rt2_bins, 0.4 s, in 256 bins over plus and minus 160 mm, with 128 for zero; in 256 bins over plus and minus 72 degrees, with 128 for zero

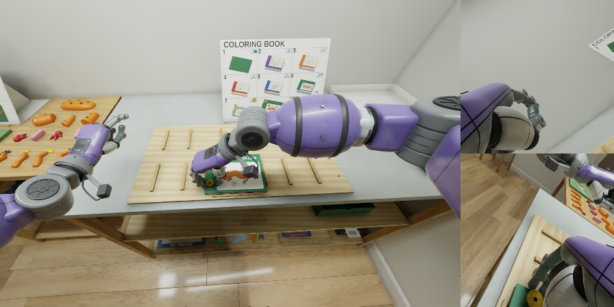R 429 38 42, 0 -1 -100, 13 99 -1, 25, tips 15 26 125, 24 67 125, 6 66 125, -10 41 62. L 553 293 114, 75 -8 -66, -66 7 -75, 0, tips 33 -78 95, 29 -110 121, 5 -40 64, -10 -38 59. Base. Head -3 49. Camera 179 -5 458, 65 -4 -76, -6 -100 0

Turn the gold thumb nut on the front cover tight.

0 128 128 129 128 128 199 186 128 128 128 128 128 128 128 128 128 128 128 130 128 128 128 128 128 128 255 128 128 128 128 128 128 128 128 128 128 128 128 128 128 128 128 128
